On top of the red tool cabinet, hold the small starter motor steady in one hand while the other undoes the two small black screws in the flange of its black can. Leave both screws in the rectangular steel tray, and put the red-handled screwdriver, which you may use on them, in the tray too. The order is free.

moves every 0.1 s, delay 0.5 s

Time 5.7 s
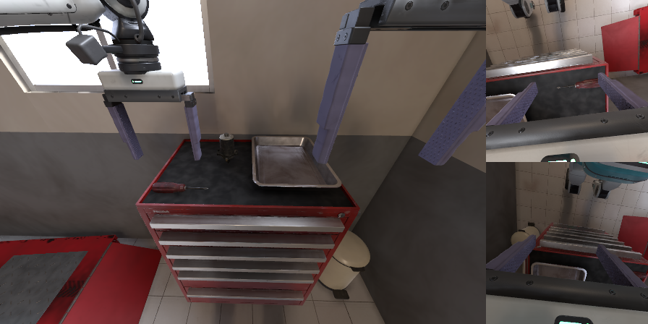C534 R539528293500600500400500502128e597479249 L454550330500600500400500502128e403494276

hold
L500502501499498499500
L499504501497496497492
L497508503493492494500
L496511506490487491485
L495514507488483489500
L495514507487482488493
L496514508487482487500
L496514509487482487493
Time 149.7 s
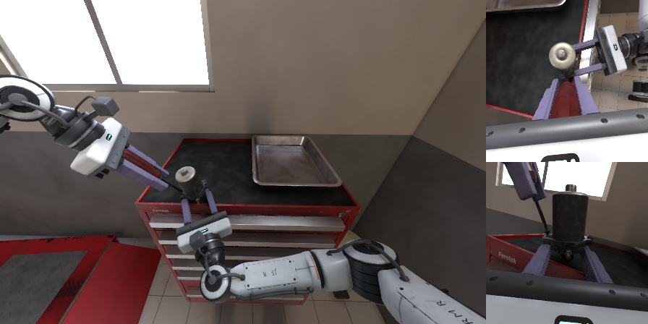C534 R459588346461484591592491538055e558584286 L445571333545585529543508410032e368527256

L501507498475454486500e502495501
L501506498475454487500e502496502
L501506498475455487500e502496503
L501506499475455486500e502496502
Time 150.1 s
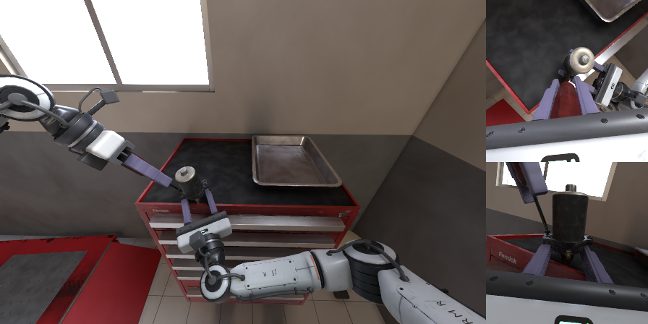C534 R458588346461484591592491538055e558584286 L445571333544585529586468461032e368526256

L501507498475455486500e502496502
L501506498475455486500e502496502
L501506498475455486500e502495502
L501506498474455486500e502495502
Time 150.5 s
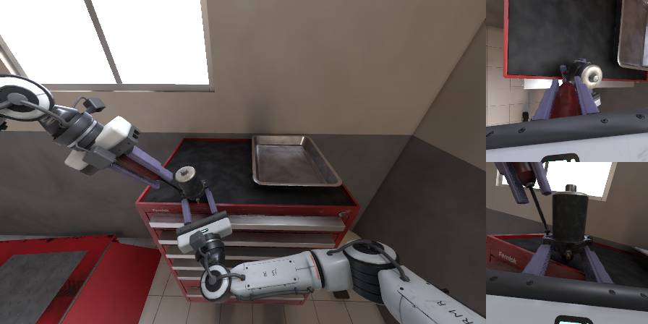C534 R459588346461484591592491538055e559584286 L445571333544585529578448535032e369524255

L501506499475455486500e503494502
L501506499475454486500
R499496499 L501505498477457487500
R499499499500500500500 L501501498485474492500
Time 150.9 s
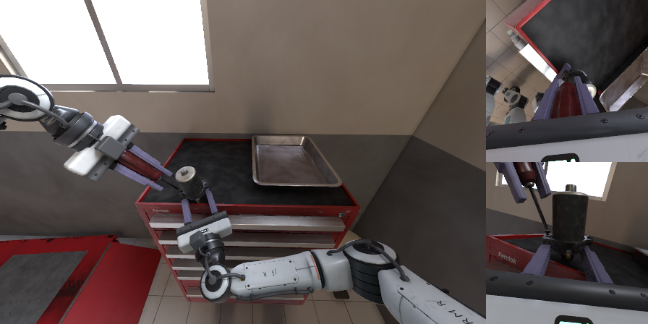C534 R459588346461484591592491538055e558584286 L445571333544585529522458588032e369523255

R500501500 L500498499494491497500
R501503501499500500500 L501496499
Re500497502 L501496499
R501502500
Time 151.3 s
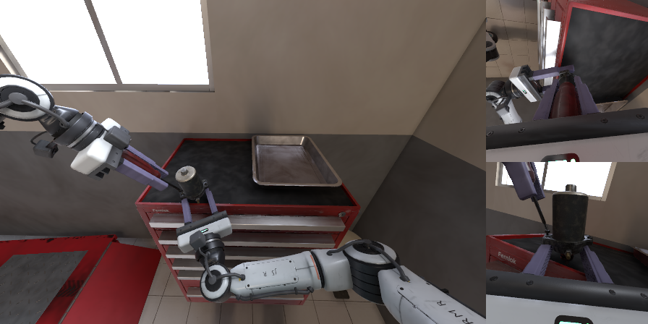C534 R459588346462484591592491538055e558584286 L445571333545585529453495588032e369521254

hold
L500499500
hold
hold
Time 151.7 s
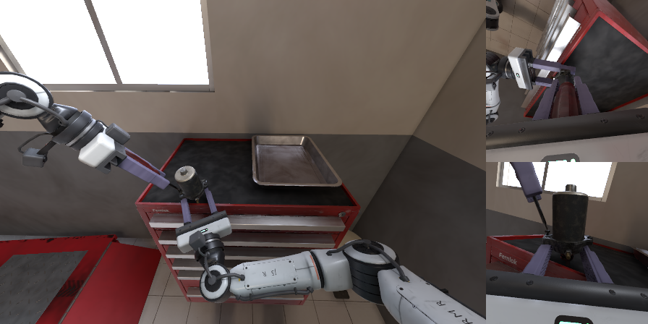C534 R459588346461484591592491538055e558584286 L445570332544585528441504580032e369520254

hold
R501502501
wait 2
L499500500511520506500
L498501500521540513500
L499501500524546515500
L500500501524546515500e500502501
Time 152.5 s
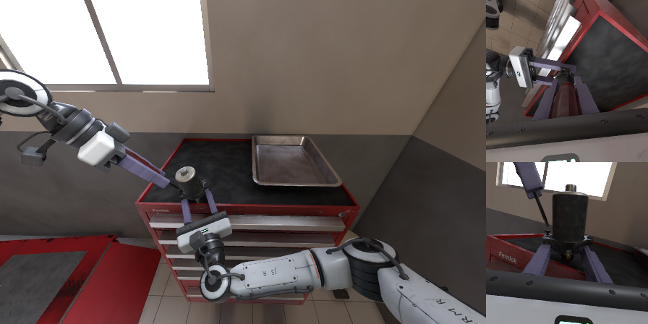C534 R459588346461484591592491538055e558583287 L445569332545585528440505580032e369520255

L500499500525546516500
L500499500525546516500
L500500500524547515500
L500500501524547515500
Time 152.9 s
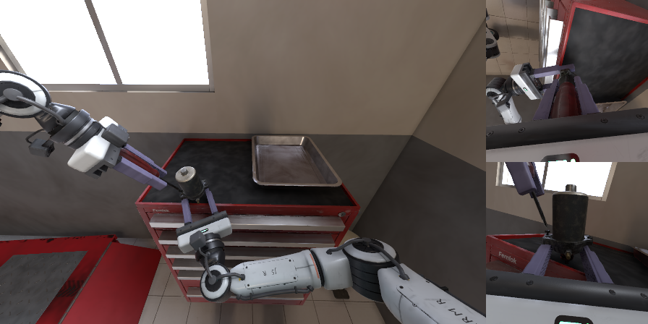C534 R459588346461484591592491538055e558583287 L445570332545585528485476596032e369522255

L500500501525547515500e500501501
L500500500525547515500
L500499500525546515500
L500500500525546516500
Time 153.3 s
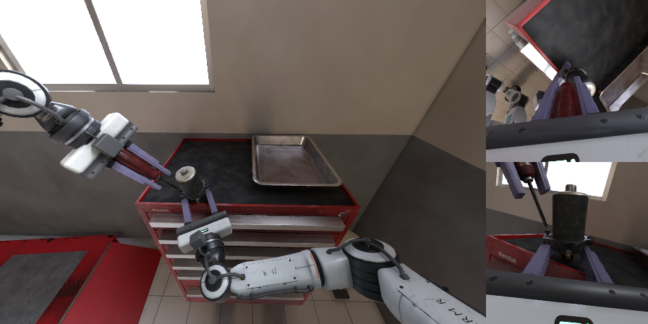C534 R459588346461484591592491538055e558583287 L445569332545585528555449566032e368524255

L500500500524547516500
L500500500524547516500e500502501
L500500500524547515500
L500500500525547515500
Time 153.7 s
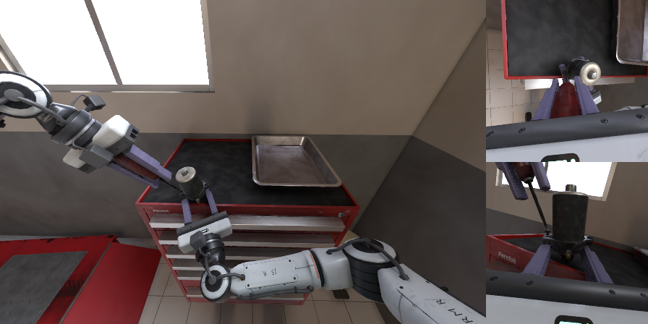C534 R459589347461484591592491538055e558583286 L445570332545585528589455493032e368525256

L500500501525547515500e500501500
L500500501524547515500
L500499500524546516500
L500500500525546516500
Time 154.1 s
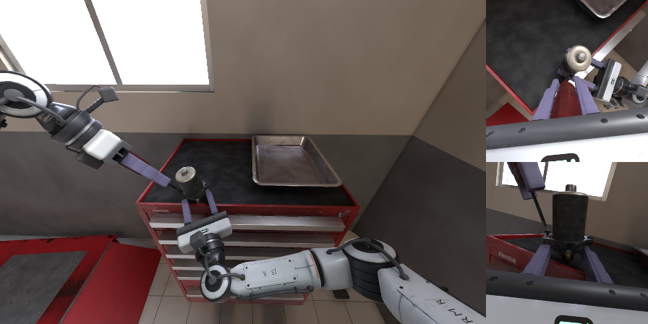C534 R459588347461484591592491538055e558583287 L445570332544585528564491424032e368527256

L500501500525547516500
L500501501522544514500e500501501
L500501501513527509500
L500500500505509503500
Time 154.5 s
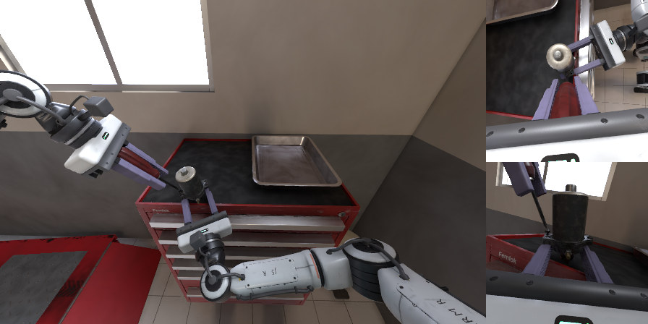C534 R459588346461484591592491538055e558583286 L445569332544585528497533406032e368528256

hold
L500499500500500500500
hold
hold
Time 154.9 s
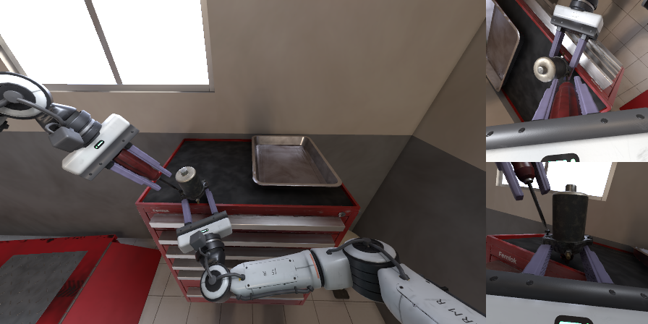C534 R459589346461484591592491538055e558583286 L445570332545585528441551438032e368529257

L501500501
L501500502
L501502502500501501500
L500503501
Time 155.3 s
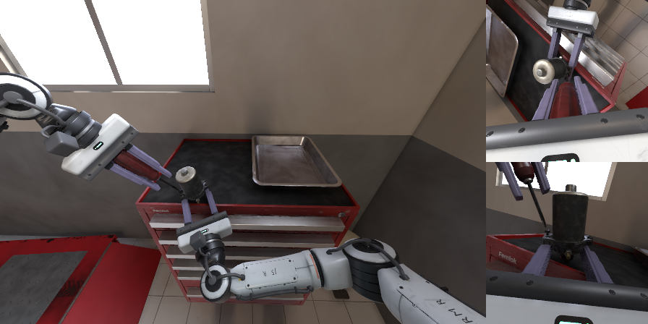C534 R459589346461484591592491538055e558583286 L445570332544585528440552439032e368529257

R500500500500500500500 L500505500
R500498500500500501500 L500506500499498500500
L500505500495491498500
L500505500490482495500
L500505500483469491500
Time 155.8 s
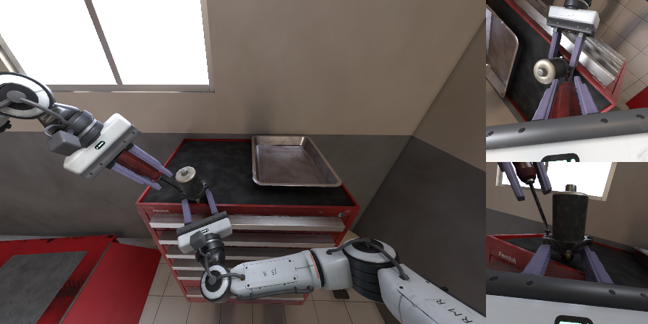C534 R459589346461484591592491538055e558583286 L445571333544585528439551440032e368529258

L500505500477458487500
L500505500475453486500e501495500
L500505500474451486500e501494500
L500505500474451485500e501495500
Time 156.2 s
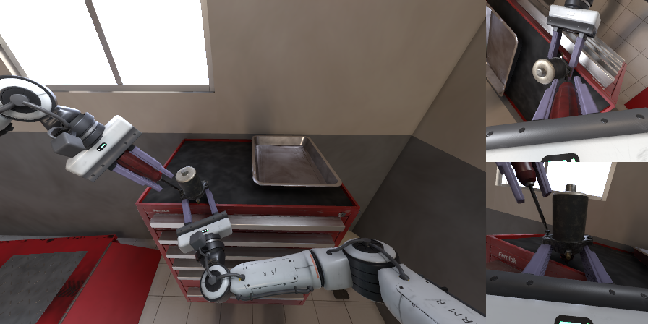C534 R459589347462485591592491537055e558583286 L446571333544585528447551432032e368529257

L500505500474452485500
L500505499474452485500
L500505499474451485500
L500505499474451485500
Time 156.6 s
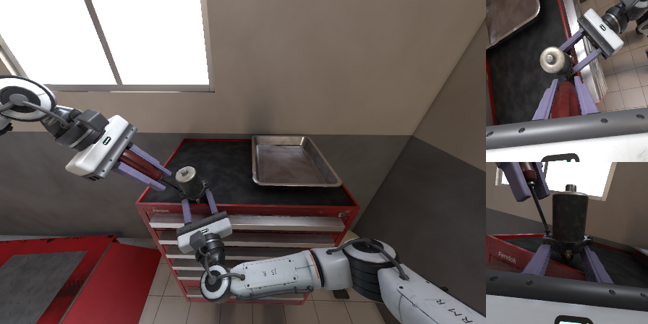C534 R459588346461485591592491538055e558583287 L446571333544585529508528404032e368527257

L500505499474452485500e501495500
L500505499474452485500e502494501
L500505499474452485500e502495501
L500505499474452485500e502495501
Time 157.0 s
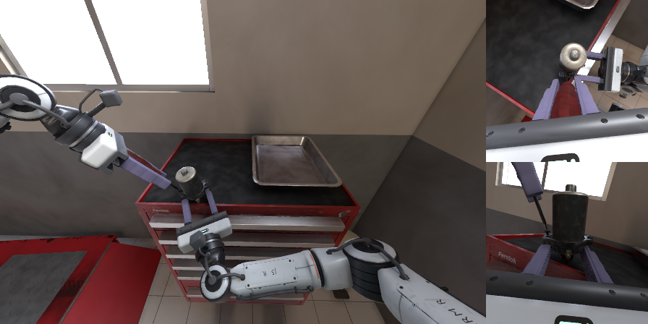C534 R459588346461484591592491538055e558583286 L445571333544585529573484433032e368527256

L500504499474452485500
L500504499473452485500
L500504499474451485500
L501504500474451485500
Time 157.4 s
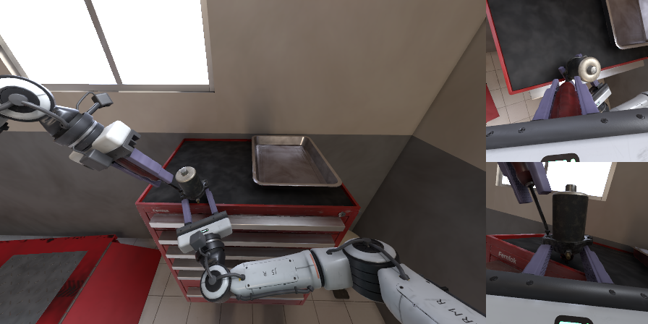C534 R459588346461484591592491538055e558583286 L445571333544585529587452508032e368525255

L500504499476455486500e502494501
R500500500500500500500 L500501499485472491500
R500502500 L500497499494490497500
R501502500499500500500 L500495499
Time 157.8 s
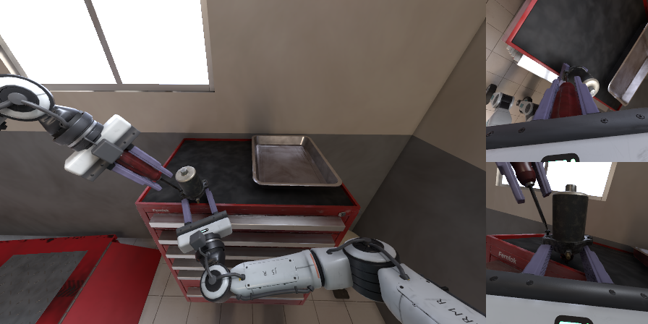C534 R459588346461484591592491538055e558583286 L445571333544585529542452577032e369523255

L500495499
R501502501 L500497499
hold
hold
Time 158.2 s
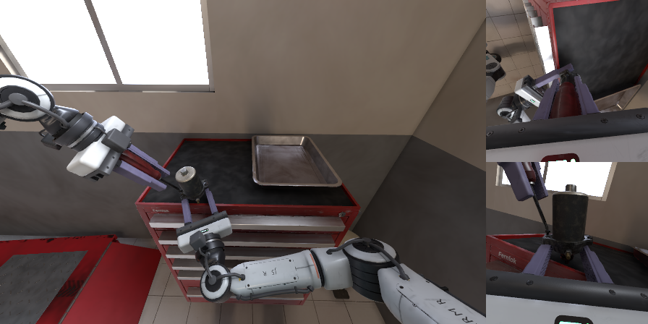C534 R459588346461484591592491538055e558583286 L445571333544585529489473596032e369522255

hold
L499498503501505501500
L497497505501511502500
L497497509502519504500
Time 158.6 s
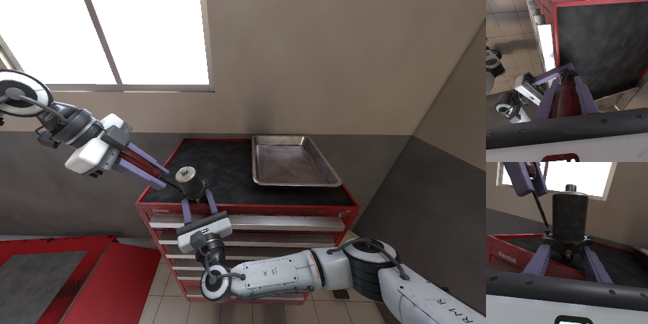C534 R459588346461485591592491538055e558583286 L445569332544585528488474596032e369522255

L497496514503527507500
L500494518504535510500
L503493520506541512500
L507493520507544512500e539486540
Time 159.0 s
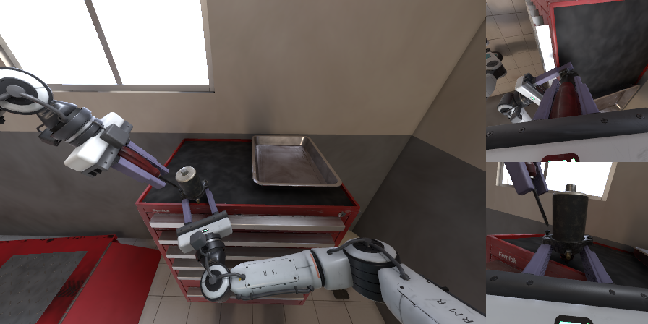C534 R459588347461485591592491538055e558583287 L445569333545586526497473596032e370521257

L511493519508544512500e543486537
L514494517509543512500
L516495515509544512500
L518495511509544511500
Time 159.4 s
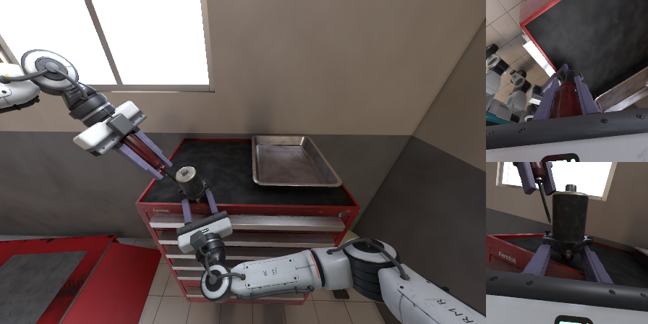C534 R459588347461485591592491538055e559583286 L444566340542591508548471583032e380518271

L519496508508544510500
L520497505507544509500
L521498503506545508500
L521499499505545508500
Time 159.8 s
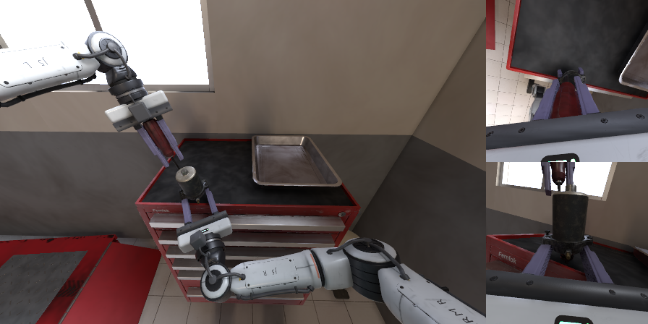C534 R459588347461485591592491538055e559583287 L450563348525597496593477530032e399513286

L520500496504545508500
L519501493503545507500e515493501
L517502490503545507500
L514503487503545508500
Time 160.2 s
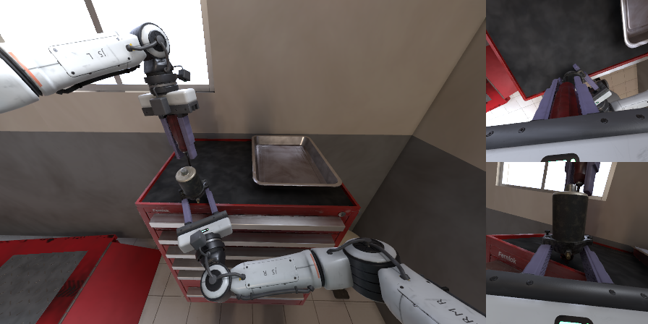C534 R459588347461485591592491538055e558583286 L459562350507600495592491463032e414511292

L512504486502544508500
L509505486501539507500
L505505488501532506500
L502504491501523504500
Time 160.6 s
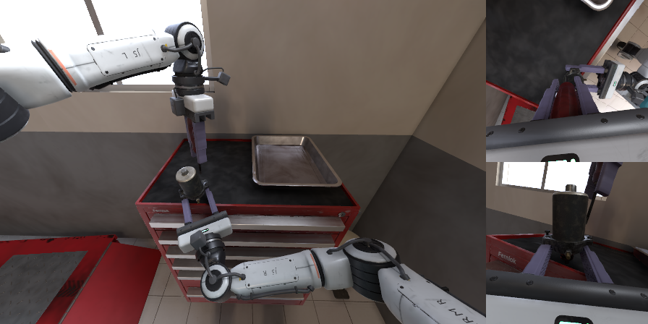C534 R459589347461485591592491538055e558583286 L468563347493600500548504412032e421509293

L501503495500514502500
L500501498500506501500
hold
L500500500500500500500
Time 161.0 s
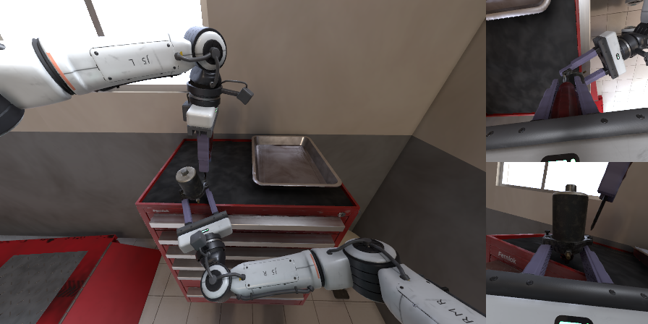C534 R459589347461485591592491538055e558583286 L472565341485598511489509401032e420508292

hold
hold
L501501501
L501502501500501500500
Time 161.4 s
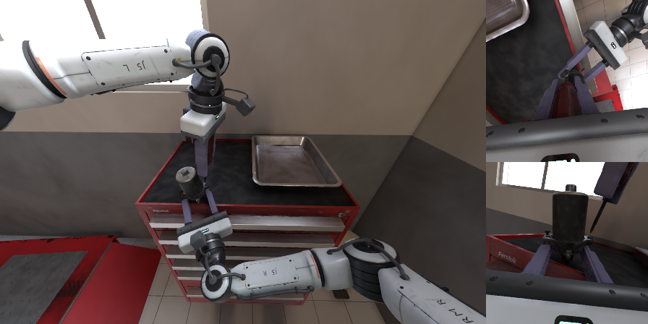C534 R459589347461485591592491538055e558583286 L472566340484598513476509403032e419508292

L500502501
L500502501
hold
L500501500
L500502500
L500503501
R500501500 L500503501
